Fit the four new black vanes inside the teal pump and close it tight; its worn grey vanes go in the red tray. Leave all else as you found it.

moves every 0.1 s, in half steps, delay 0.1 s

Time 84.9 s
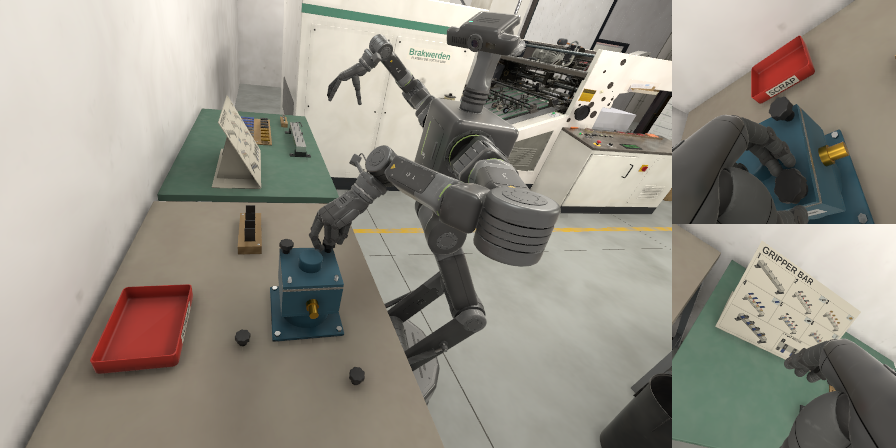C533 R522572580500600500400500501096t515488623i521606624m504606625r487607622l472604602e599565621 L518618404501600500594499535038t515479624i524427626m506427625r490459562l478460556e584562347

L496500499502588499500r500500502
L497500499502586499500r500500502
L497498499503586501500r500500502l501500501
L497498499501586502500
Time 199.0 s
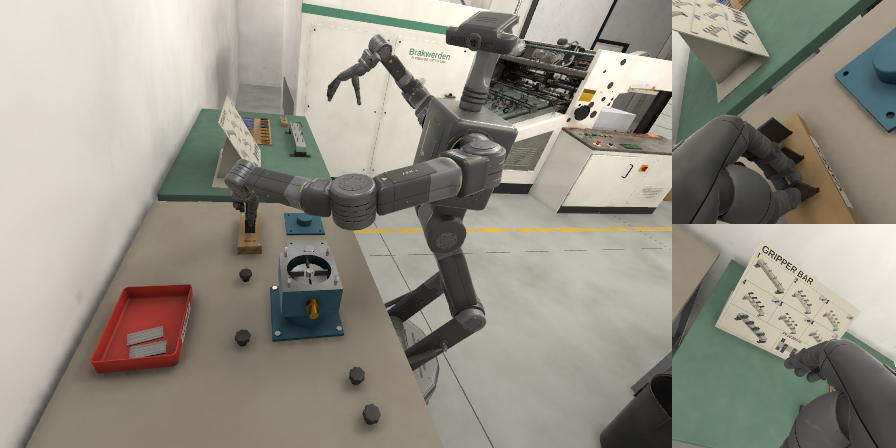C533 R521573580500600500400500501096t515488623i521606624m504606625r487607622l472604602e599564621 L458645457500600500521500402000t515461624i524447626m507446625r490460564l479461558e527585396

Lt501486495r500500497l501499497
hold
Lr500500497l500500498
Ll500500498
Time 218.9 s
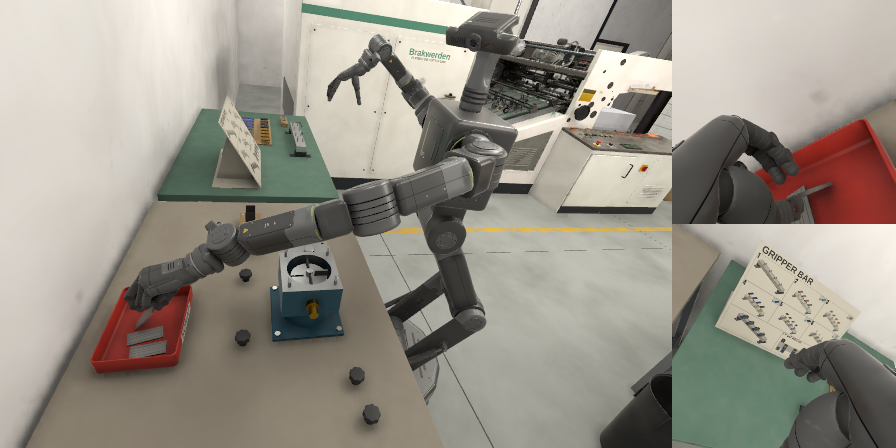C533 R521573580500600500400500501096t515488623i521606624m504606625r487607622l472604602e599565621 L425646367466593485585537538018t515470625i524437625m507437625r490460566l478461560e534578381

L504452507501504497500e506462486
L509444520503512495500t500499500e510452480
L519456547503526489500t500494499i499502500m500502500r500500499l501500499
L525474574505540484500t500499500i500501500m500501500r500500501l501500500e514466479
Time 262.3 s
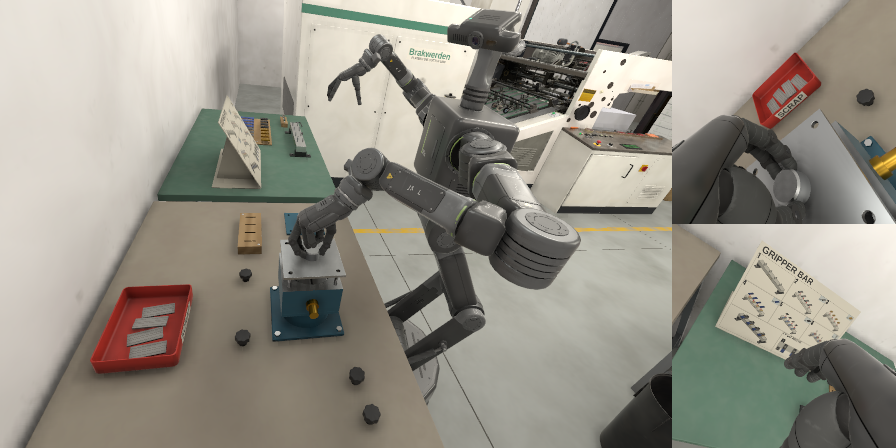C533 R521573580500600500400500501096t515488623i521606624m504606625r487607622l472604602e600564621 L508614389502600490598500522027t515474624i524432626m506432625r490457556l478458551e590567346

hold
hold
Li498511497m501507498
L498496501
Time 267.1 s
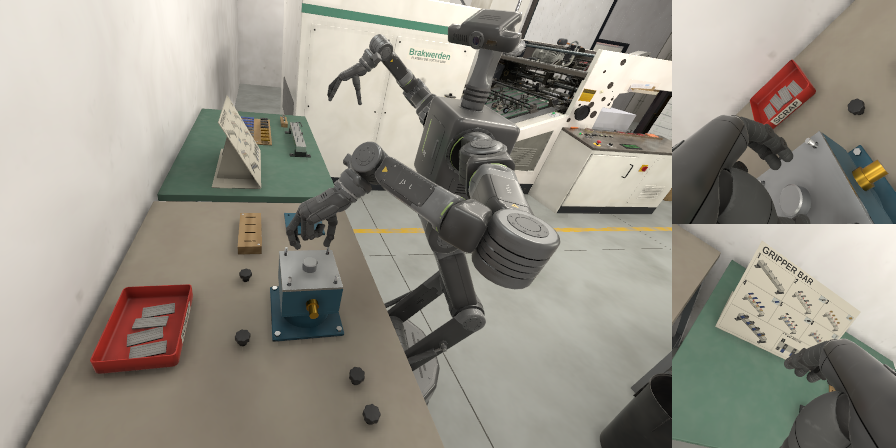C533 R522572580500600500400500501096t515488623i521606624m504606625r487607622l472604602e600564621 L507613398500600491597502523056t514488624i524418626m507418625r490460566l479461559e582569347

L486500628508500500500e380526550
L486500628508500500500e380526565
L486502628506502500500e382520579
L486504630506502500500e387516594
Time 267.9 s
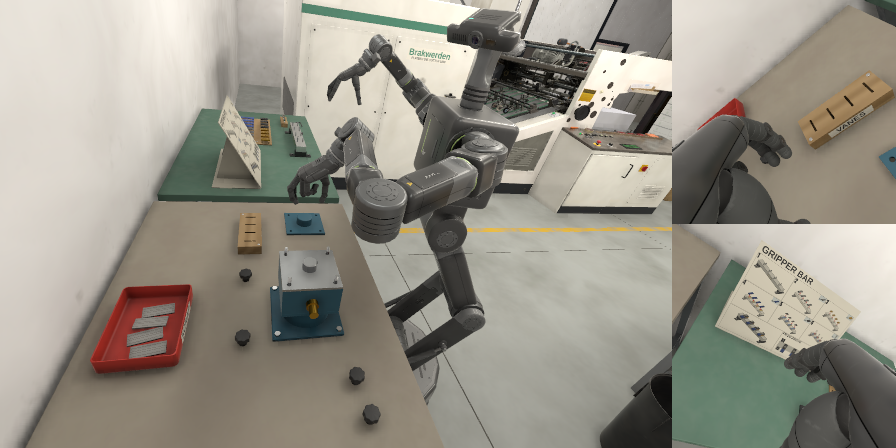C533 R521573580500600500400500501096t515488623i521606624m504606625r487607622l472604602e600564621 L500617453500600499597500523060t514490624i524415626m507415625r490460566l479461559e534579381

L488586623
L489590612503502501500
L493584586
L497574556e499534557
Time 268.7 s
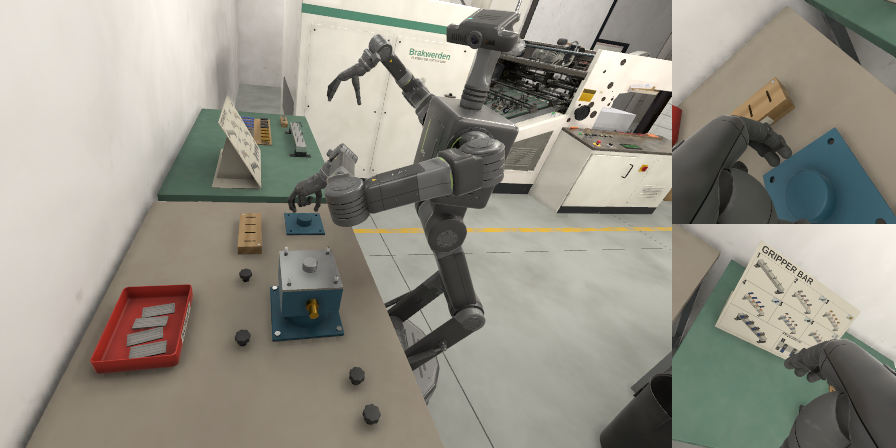C533 R521573580500600500400500501096t515488623i521606624m504606625r487607622l472604602e599564621 L497647489500600500598500522060t514491624i524415626m507415625r490460566l479461559e525595414

L501498497
hold
hold
hold
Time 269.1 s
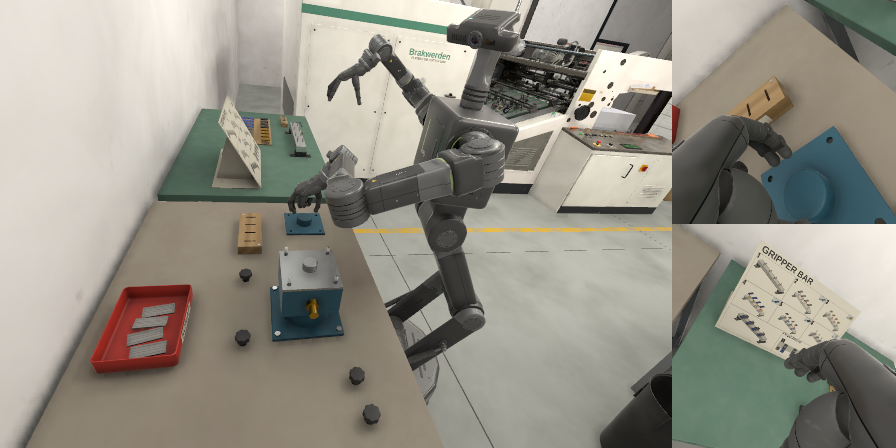C533 R521573580500600500400500501096t515488623i521606624m504606625r487607622l472604602e599564621 L497648488500600500598500522060t514491624i524415626m507415625r490460566l479461559e525596414

hold
L503498495
hold
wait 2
L502514499500502500500
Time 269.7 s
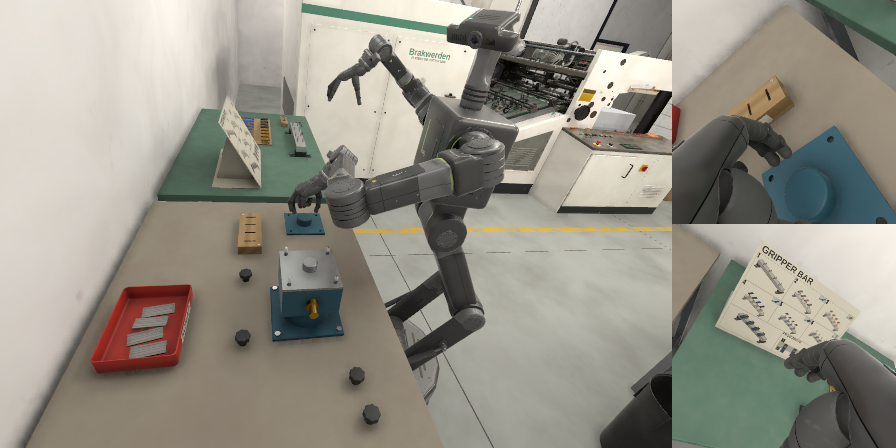C533 R521573580500600500400500501096t515488623i521606624m504606625r487607622l472604602e599564621 L497648488500600500598500522060t514491624i524415626m507415625r490460566l479461559e525596414

L500530500
L500536500499502498500
L502534499
L502526499
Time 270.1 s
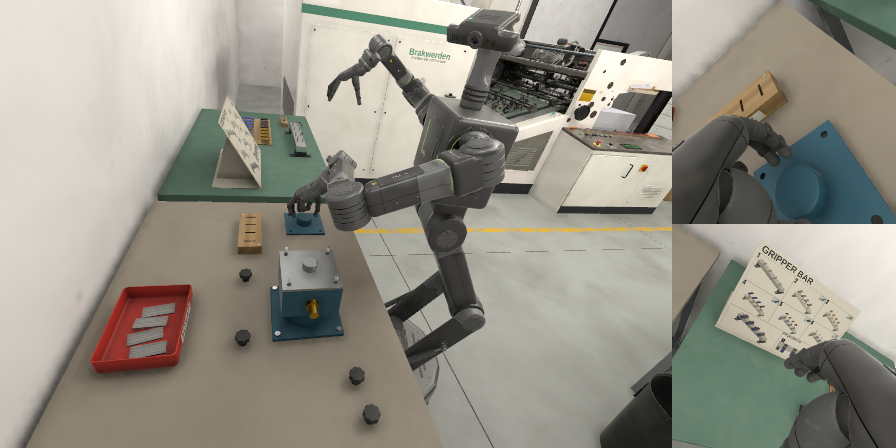C533 R521573580500600500400500501096t515488623i521606624m504606625r487607622l472604602e599564621 L497653488500600500598500521060t514491624i524415626m507415625r490460566l479461559e526598414

L499516498t501495500i500502500m500503500
L501508497t501493500i500504500m500505500
Li500504500m500505500
L501500497t500501500i500505500m500505500
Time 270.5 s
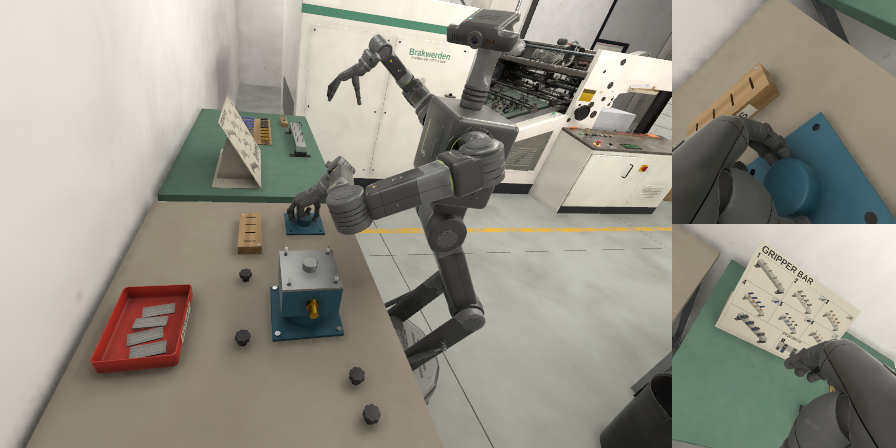C533 R521573580500600500400500501096t515488623i521606624m504606625r487607622l472604602e599564621 L497657488501600500598499521055t515487624i524417626m507418625r490460566l479461559e527601414

L499500498t500501500i500505500m500505500
Li500505500m500501500
Li500501500m500501500
Lt500491499i499503499m500504499r500500499
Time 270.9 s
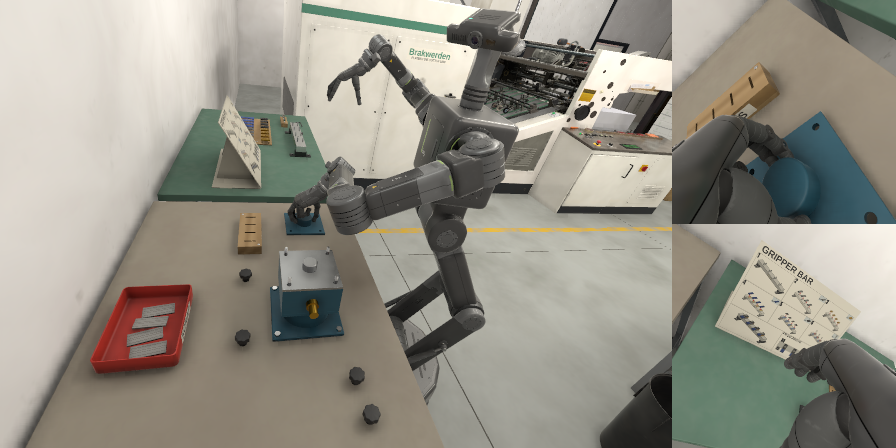C533 R521573580500600500400500501096t515488623i521606624m504606625r487607622l472604602e599564621 L497658488500600500598500521051t515487624i524423626m507422626r490460566l479461559e527601414

Lt501484498i499507499m499508498r500500497l500500498
L502496499t502479496i499510498m499510497l501500497
L502490499t502480497r500500497
L501482497t502480496i499512498m500511497r500500497l501499497
L499472498t501480497r500500497e492482500
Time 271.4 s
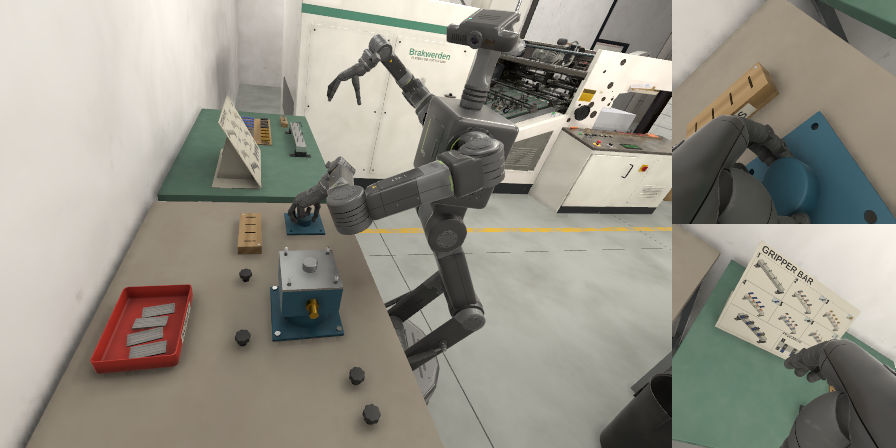C533 R521573580500600500400500501096t515488623i521606624m504606625r487607622l472604602e599564621 L497657489501600500598499521047t515485624i524423625m506423625r490460563l479461557e527601415

L501468497r500500497l500500498
L501466497r500500497l500500498
L501472497
L502480499
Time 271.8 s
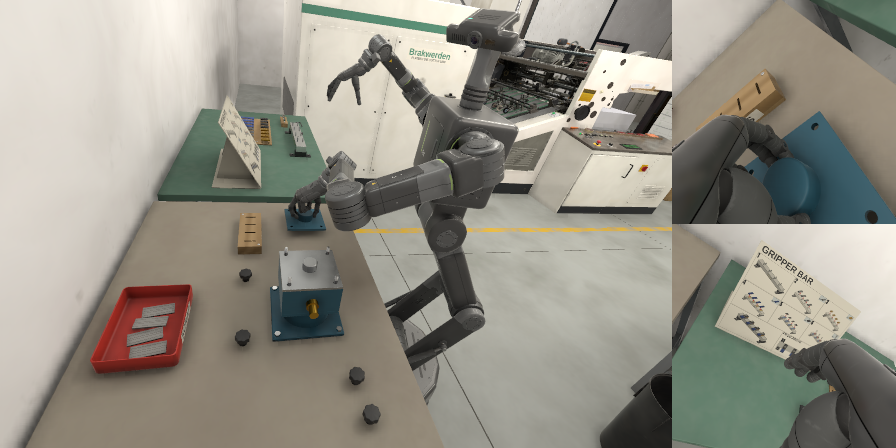C533 R521573580500600500400500501096t515488623i521606624m504606625r487607622l472604602e599564621 L497652488501600500598500521047t515485624i524424625m506424625r491460559l479460554e526598414

Lt501479496r499499498l500499498
hold
hold
L502482480r500498499l500499499
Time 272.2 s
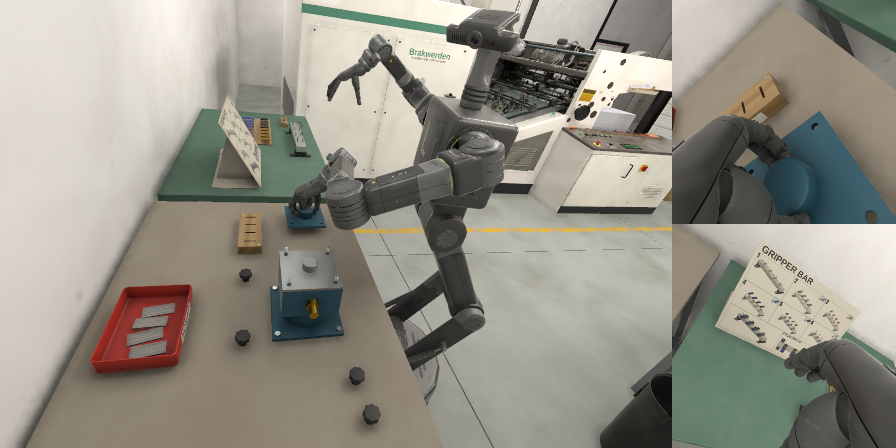C533 R521573580500600500400500501096t515488623i521606624m504606625r487607622l472604602e599564621 L497650489501600500598499521047t515485624i524424625m506424625r490460557l479459552e526597414

L504464459
L508436424
L513412395e512448400
L514394372e527434378
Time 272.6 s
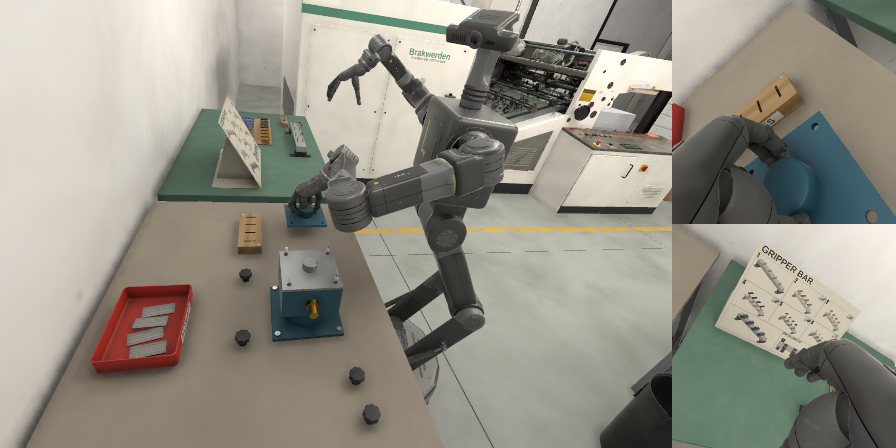C533 R521573580500600500400500501096t515488623i521606624m504606625r487607622l472604602e599564621 L498643480500600500598500520047t515485624i524424625m506424625r490458556l478458551e526594405

L515386361e546432372
L516388359e564430371
L518396358e583432377
L516418359499502498500e605446381
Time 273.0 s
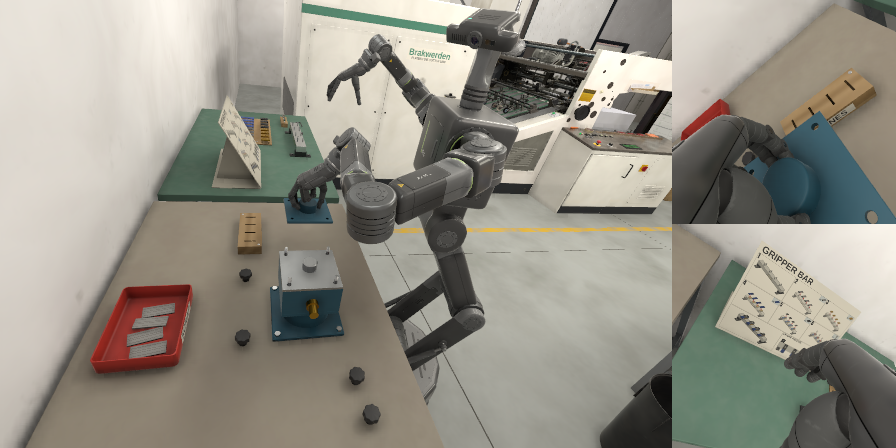C533 R521573580500600500400500501096t515488623i521606624m504606625r487607622l472604602e599564621 L501621452500600500598500521047t515485624i524424625m506424625r490458556l478458551e536579378

L516442359e623458392
L516470359
L516486359
L515496361500500500500
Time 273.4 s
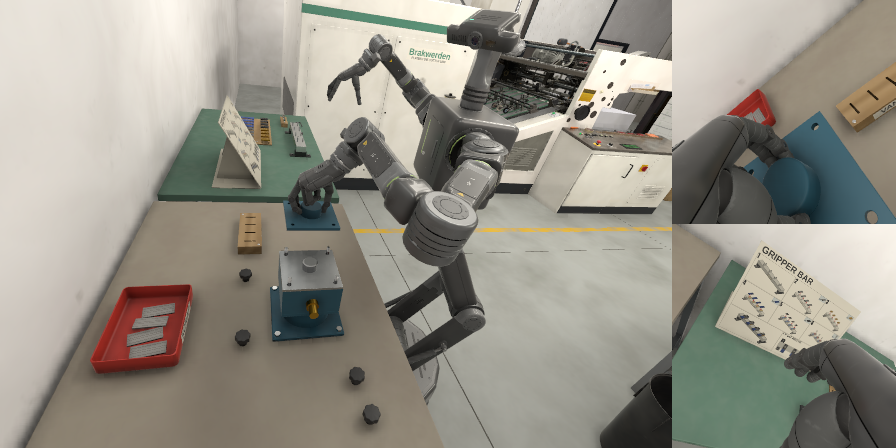C533 R521572580500600500400500501096t515488623i521606624m504606625r487607622l472604602e599564621 L504608421501600500598499520047t515485624i524424625m506424625r490458556l478458551e562570355

L514496370
L511502396500500500500
L508510426
L502518460
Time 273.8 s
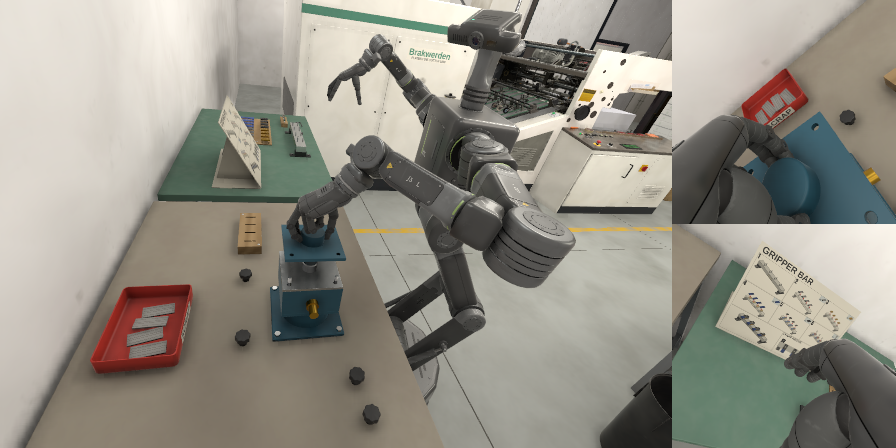C533 R522572579500600500400500501096t515488623i521606624m504606625r487607622l472604602e599564621 L507609394501600501598499519047t515485624i524424625m506424625r490458556l478458551e590567346

L500522485
L497514499
L498502501500500500500
hold
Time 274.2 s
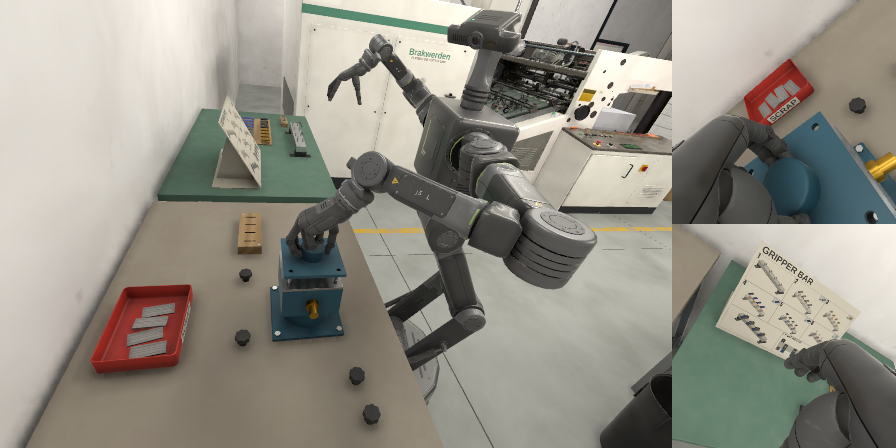C533 R521573579500600500400500501096t515488623i521606624m504606625r487607622l472604602e599564621 L508613389501600500598499519047t515485624i524424625m506424625r490458556l478458551e595566345

hold
hold
hold
L499496504
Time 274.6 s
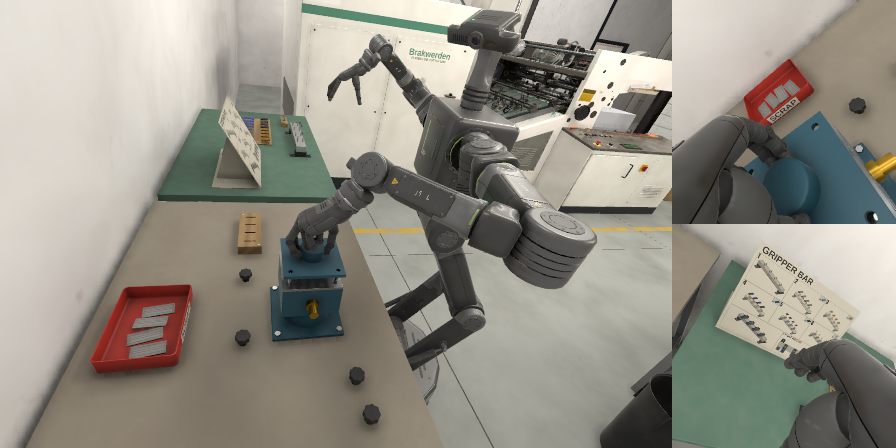C533 R521572579500600500400500501096t515488623i521606624m504606625r487607622l472604602e599564621 L508613389501600501598499519047t515485624i524424625m506424625r490458556l478458551e595566345

hold
L499496503
hold
hold
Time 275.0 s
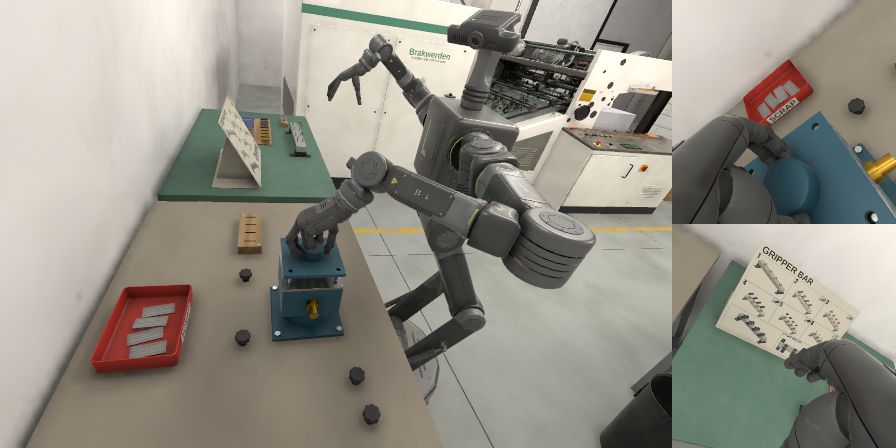C533 R521573579500600500400500501096t515488623i521606624m504606625r487607622l472604602e599564621 L508613389501600501598499519047t515485624i524424625m506424625r490458556l478458551e594566345

L498502501
L498506501502498499500
L500508500
L500508500
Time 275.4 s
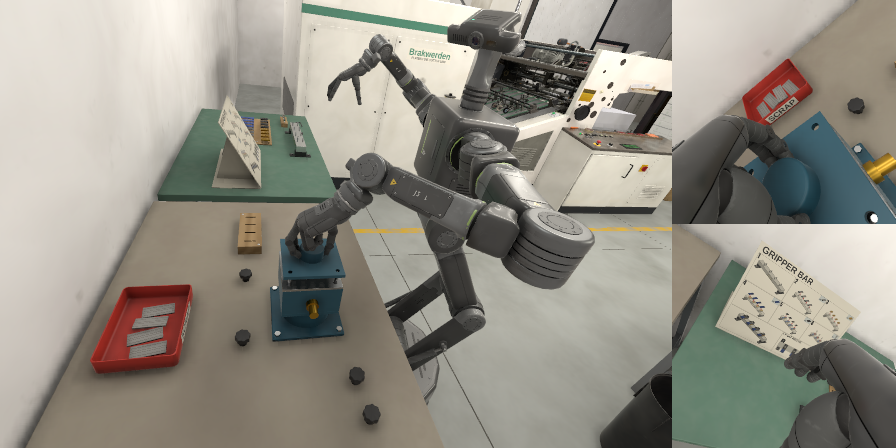C533 R521573579500600500400500501096t515488623i521606624m504606625r487607622l472604602e599564621 L507614389501600501598499520047t515485624i524424625m506424625r490458556l478458551e594566345

L500506500
L500506500
L500506500
L498504501
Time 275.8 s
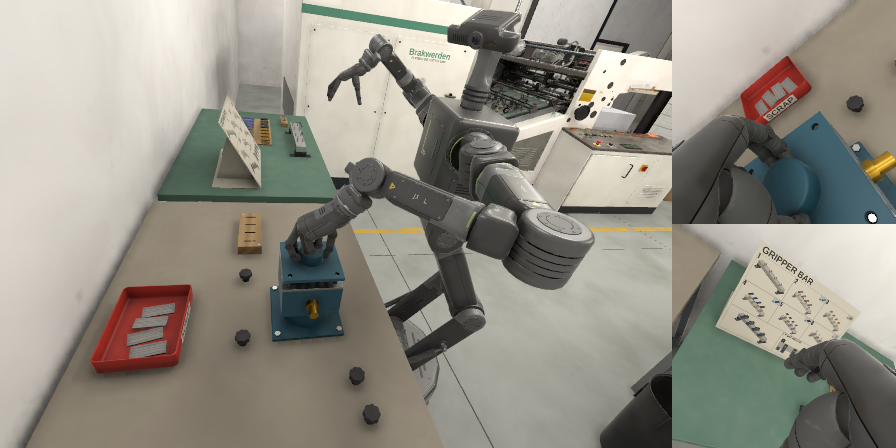C533 R521573579500600500400500501096t515488623i521606624m504606625r487607622l472604602e599564621 L507617389501600502598499520047t515485624i524424625m506424625r490458556l478458551e594566345

L498500501
hold
hold
L501502502
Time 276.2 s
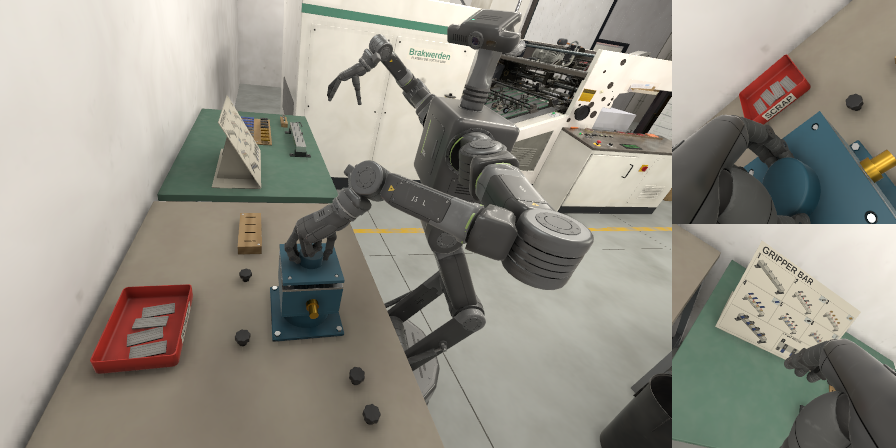C533 R521573579500600500400500501096t515488623i521606624m504606625r487607622l472604602e599564621 L507618389501600502598499520047t515485624i524424625m506424625r490458556l478458551e594566345

L500508500
L500510500
L500508500
L498504501
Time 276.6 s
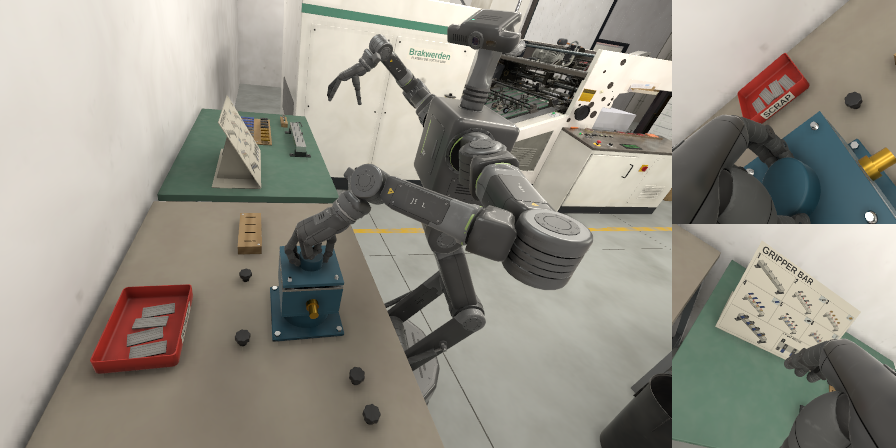C533 R521573579500600500400500501096t515488623i521606624m504606625r487607622l472604602e599564621 L507620389501600501598499520047t515485624i524424625m506424625r490458556l478458551e594567345

L498502501t500484498i499508499m500507499r500499500
L501500502t500495500i500503500m500502500
L501500502t500501500i500499500m500499500r500501500
Lt500501500i500499500m500499500r500501500
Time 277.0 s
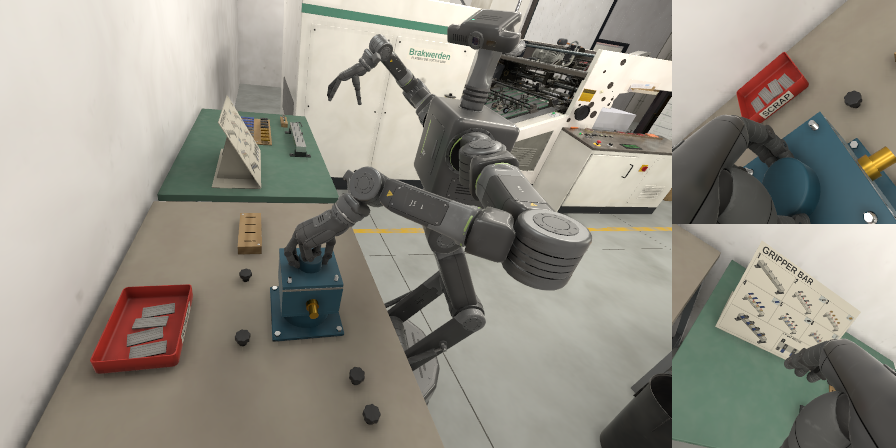C533 R521573579500600500400500501096t515488623i521606624m504606625r487607622l472604602e599564621 L507621389501600501598499520048t515485624i524423625m506423625r490457556l478458551e594567345

Lt500501500i500498500m500498500
Lt500502500i500498500m500498500
Lt500505500i500495500m500494500r500500501l500501501
Li500495500r500502503l500501503
Lt500502500r500501506l500501503
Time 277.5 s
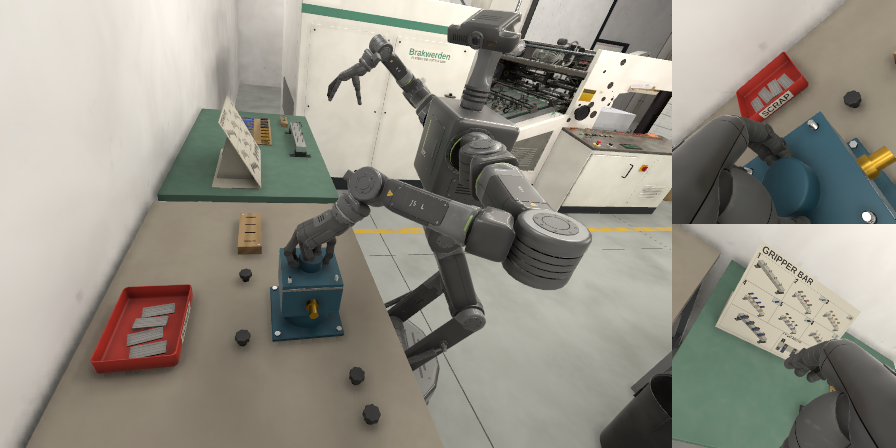C533 R521573580500600500400500501096t515488623i521606624m504606625r487607622l472604602e599564621 L507621389501600501598499520055t514489624i524420625m506419625r490458556l478459551e594567345

Lr500501504l501501506
Ll500500504
Lr500500502l500500502
Ll500500502
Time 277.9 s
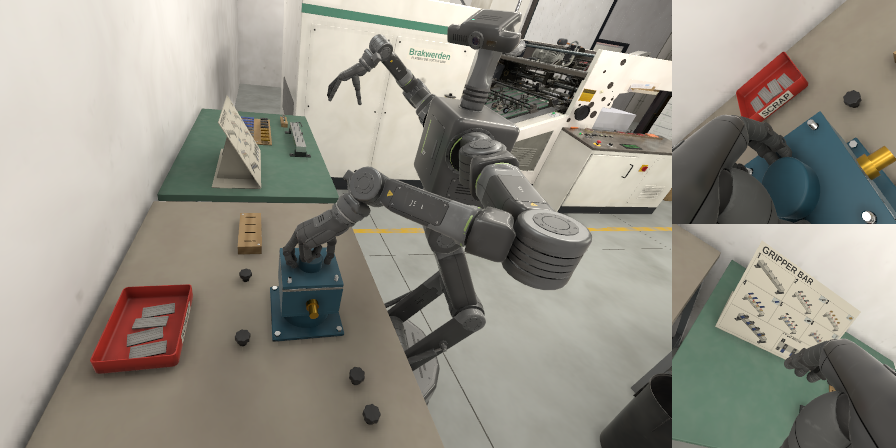C533 R521573580500600500400500501096t515488623i521606624m504606625r487607622l472604602e599564621 L507621389501600501598499520061t514491624i524416625m506416625r490460561l478460557e594567345

Lr500500502
Lr500500502
L500498500r500500502
L500488500r500500502l501501501
L499474498
L501456496
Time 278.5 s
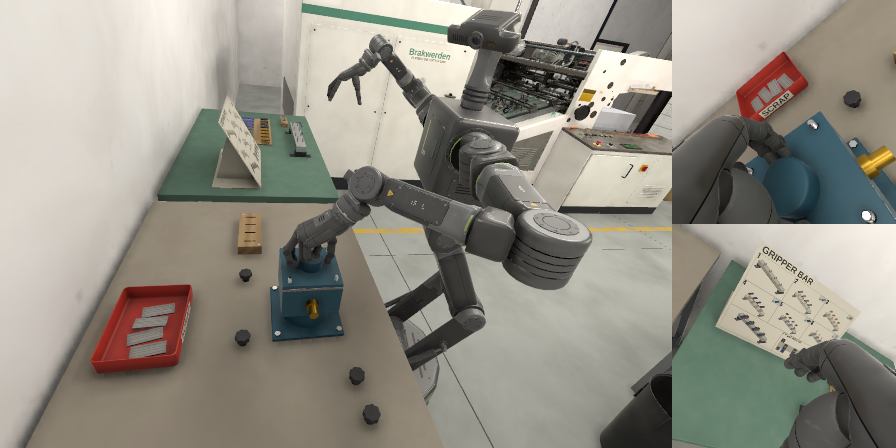C533 R521573580500600500400500501096t515488623i521606624m504606625r487607622l472604602e599564621 L508620389501600502598499520061t514491624i524416625m506416625r490460565l479461559e594567345

L505442490500496500500t501497500i500503500m500503500
L521454473500492500500t501495500i500505500m500505500
L535478451500486500500i500505500m500505500
L552518425498480501500t500496500i500505500m500505500
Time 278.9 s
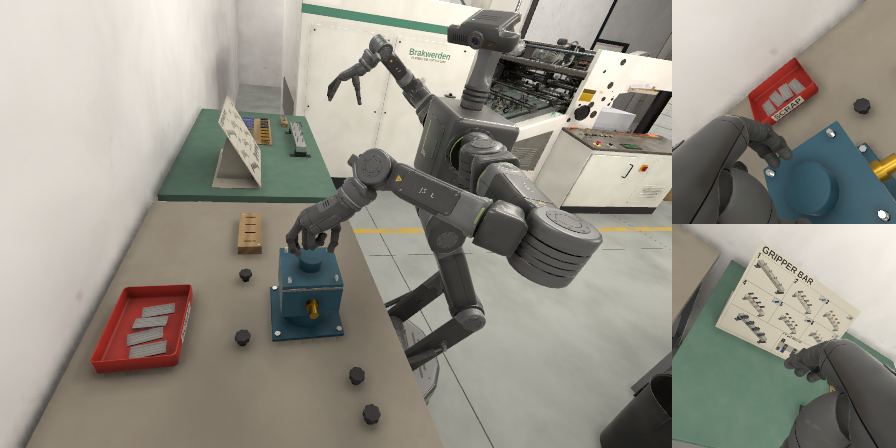C533 R521573580500600500400500501096t515488623i521606624m504606625r487607622l472604602e599564621 L509611386501600501597499523056t515489624i524419625m506418625r490460566l479461560e598565345

L565552408498476501500t500496500i500504500m500504500e602478510
L573576398498472501500t500496500e602478516
L573590398500472500500i499502500e584478520
L566596404500474500500t500491499i499505499m500505499r500500498l500500498e558480517
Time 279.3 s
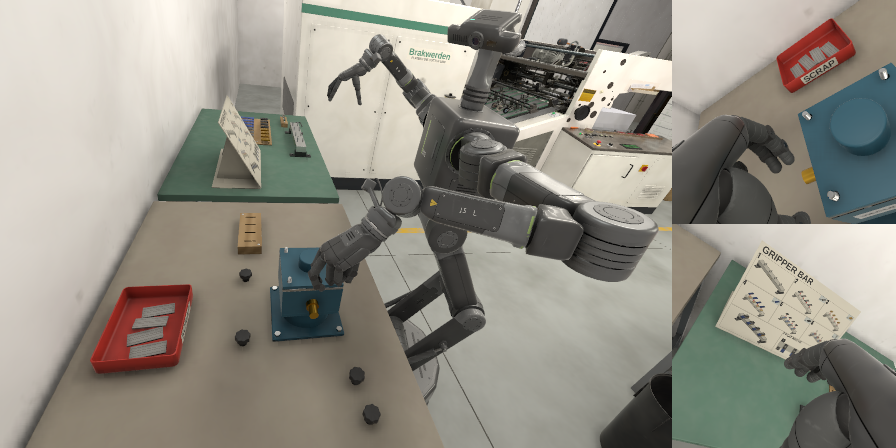C533 R522573580500600500400500501096t515488623i521606624m504606625r487607622l472604602e599564621 L523620368500600500592500540045t515484624i524424625m506424625r490460566l479461560e618560347

L560596412500476500500t500499500i499500500m500501500r499500500l500499500e540486513
L545586431499482498500i500499500m500499500r500500501l500500501e518498505
L532574454497486499500l500500501
L516552476
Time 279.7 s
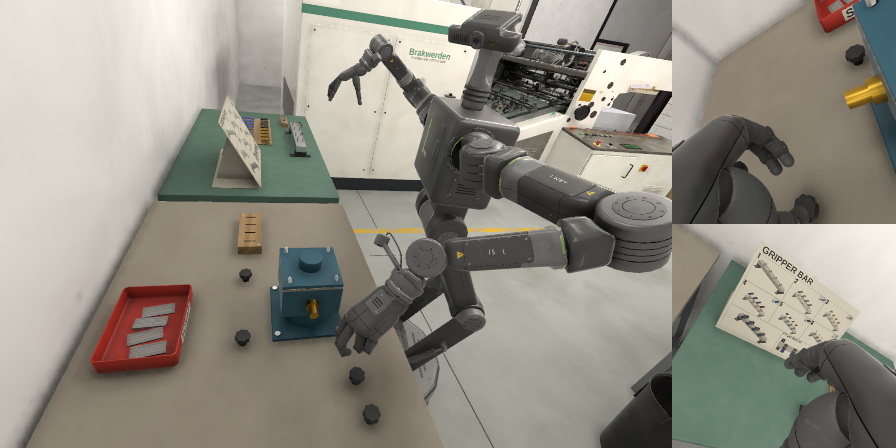C533 R522572580500600500400500501096t515488623i521606624m504606625r487607622l472604602e599564621 L536640349500600501584499555040t515481624i523425625m506426625r490460566l479461559e627557350

L504530492
L498512501
L497502503500500500500
hold
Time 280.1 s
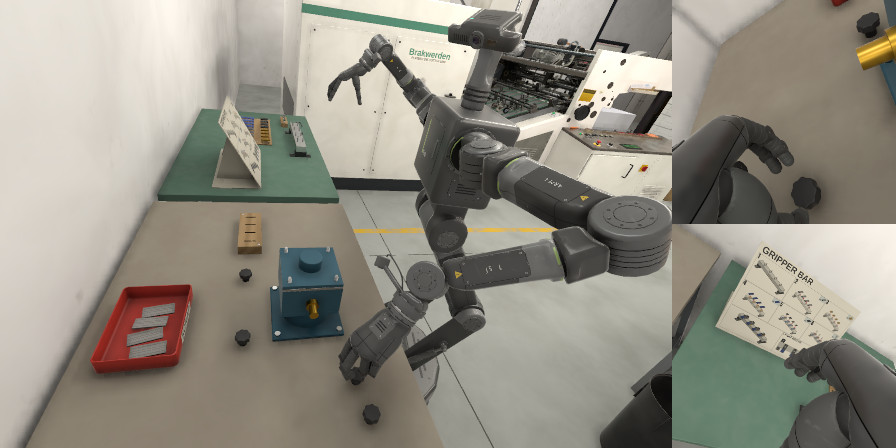C533 R522572579500600500400500501096t515488623i521606624m504606625r487607622l472604602e599564621 L539648346500600500582500557043t515482624i523425625m506424625r490460566l479461560e625559349

hold
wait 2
L496500499
hold
hold
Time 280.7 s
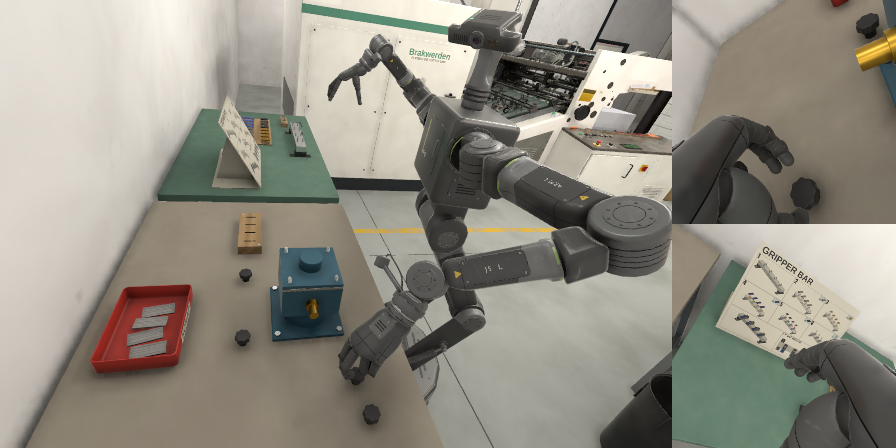C533 R522572579500600500400500501096t515488623i521606624m504606625r487607622l472604602e600564621 L538648346500600500582500557043t515482624i523425625m506424625r490460566l479461560e625559349

hold
L498512501
L497526499
L497532499
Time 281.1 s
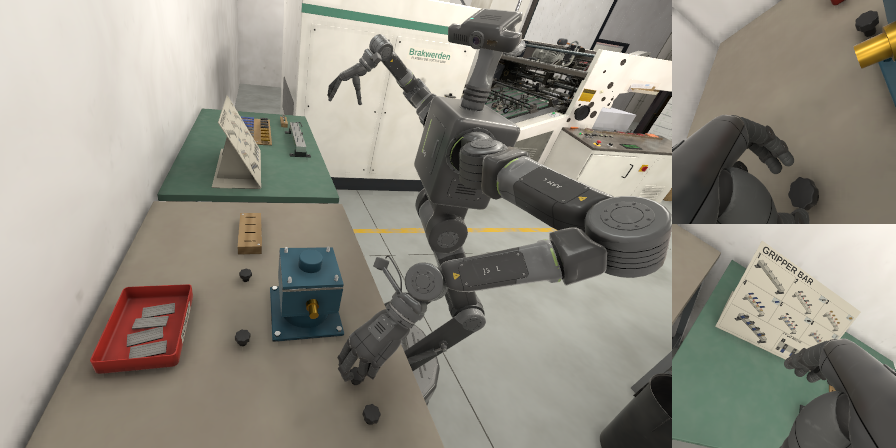C533 R522572580500600500400500501096t515488623i521606624m504606625r487607622l472604602e600564621 L538650346500600500582500557043t515482624i523425625m506424625r490460566l479461560e624559349

L499528498
L500522500
L500514500t500496500i500502500m500503500
L498508501t500494500i500505500m500505500
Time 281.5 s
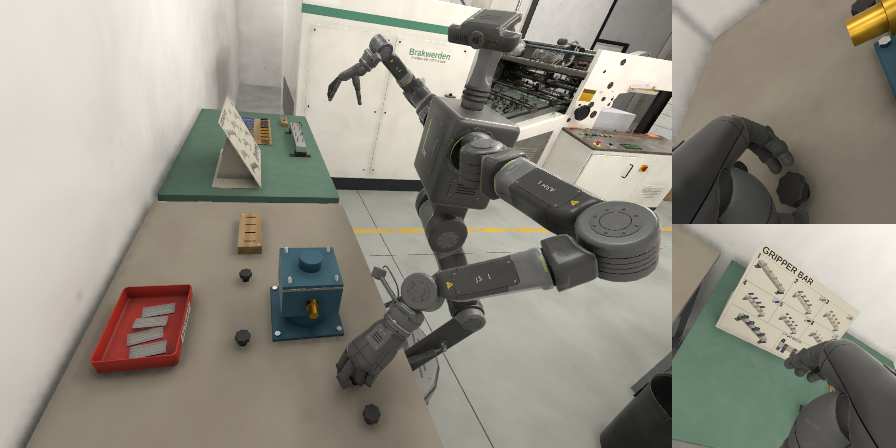C533 R522572579500600500400500501096t515488623i521606624m504606625r487607622l472604602e600564621 L538656345500600500582500557042t515482624i523425625m506424625r490460566l479461560e621561348

Lm500505500
Lt500495500i500505500m500505500
Lt500496500i500505500m500505500
Lt500496500i500505500m500505500
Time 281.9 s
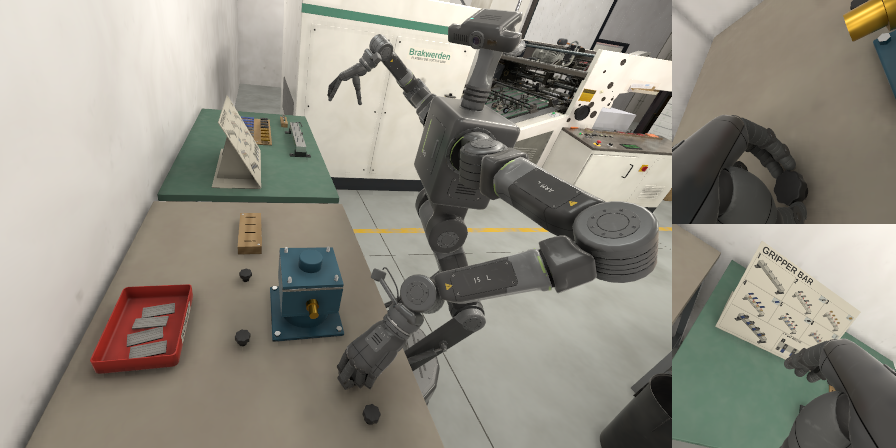C533 R522572579500600500400500501096t515488623i521606624m504606625r487607622l472604602e600564621 L538657345500600500582500557030t515475625i523431625m506431625r490460566l479461560e621561348

Lt499500500i500505500m500505500
L498496501t500495498i500501499m500502499
L498494501t501486497i500504499m500504498r500500498l500500498
L498486501t502477494i499507498m500507497r500500497
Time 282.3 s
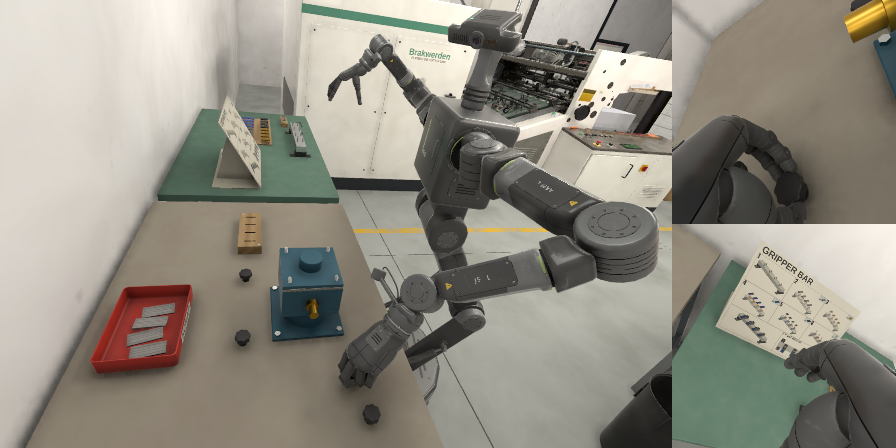C533 R522572579500600500400500501096t515488623i521606624m504606625r487607622l472604602e600564621 L538656345500600500582500557026t515475624i524434625m506434625r490460566l479461560e621561348

L498478501t502478493i499510497m500509496l501500497
L498474501i498512497m499512496r500500497
L498474501r500500497l501499497
L498478501
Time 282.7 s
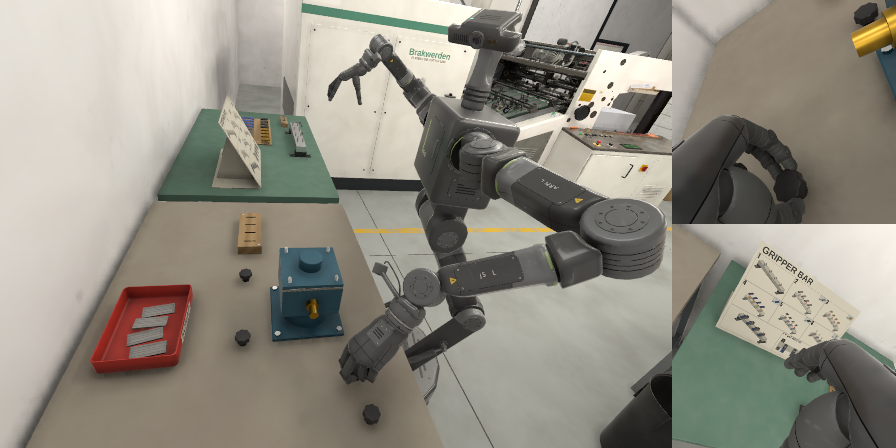C533 R522572579500600500400500501096t515488623i521606624m504606625r487607622l472604602e600564621 L538652345500600500582500557024t516472624i524434625m506433625r491460562l479461556e623560348

L498484501m500511496r500500497l500500498
Ll500500498
Lr499500497l500500498
hold
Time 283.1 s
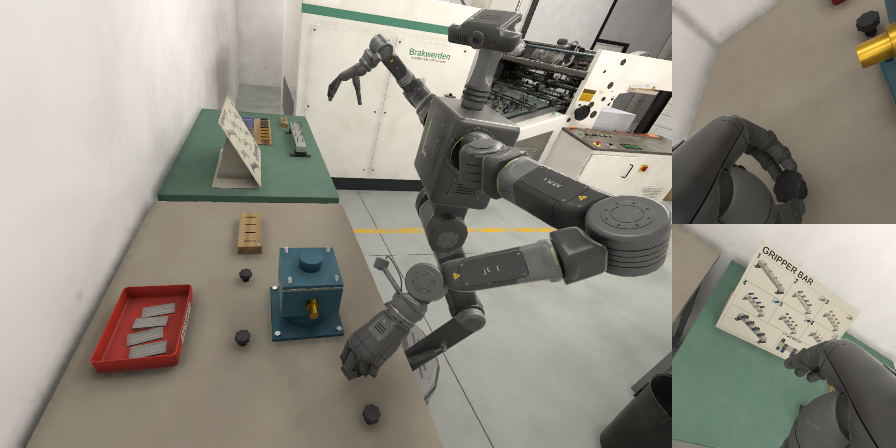C533 R522572579500600500400500501096t515488623i521606624m504606625r487607622l472604602e600564621 L538649345500600500582500557024t516472624i523434625m506434625r490460559l479460553e624559349

Lt501479494r500499498l500499498
L496496501500498500500
L489486506500488500500
L476472516500474500500r499498499l500499499
L455448531500450500500
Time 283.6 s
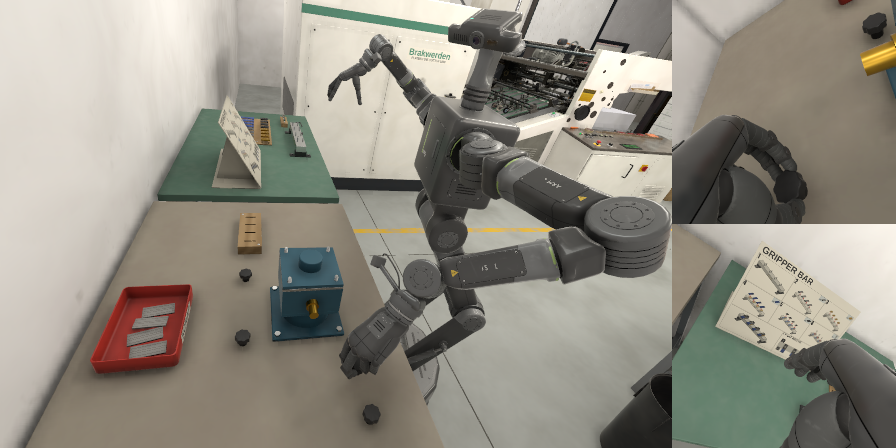C533 R522572579500600500400500501096t515488623i521606624m504606625r487607622l472604602e599564621 L537647346500600500578500563024t515472624i523434625m506434625r491459557l479459551e624559349

L436426543499430498500
L424412551499416498500
L421406554499410498500
L439424544499428498500
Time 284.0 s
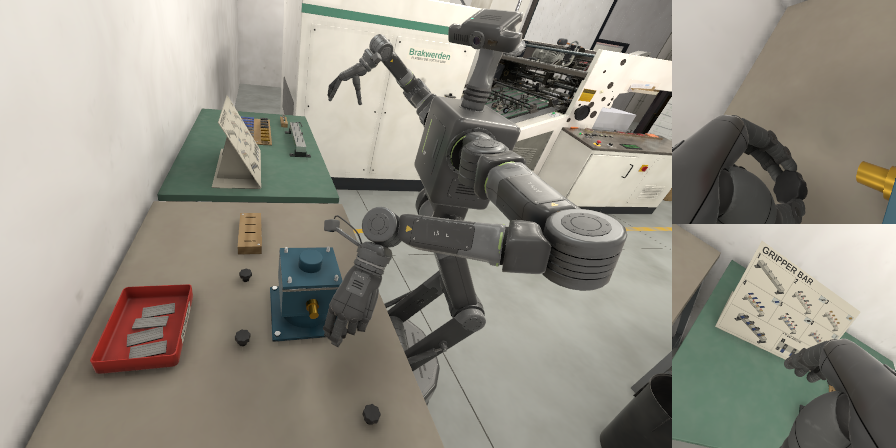C533 R522572579500600500400500501096t515488623i521606624m504606625r487607622l472604602e599564621 L524632355500600500535500594024t515472624i523434625m506434625r490458556l478458551e606565345

L461450529499454498500
L474466519500468500500
L478472517500472500500
L478472515500472500500
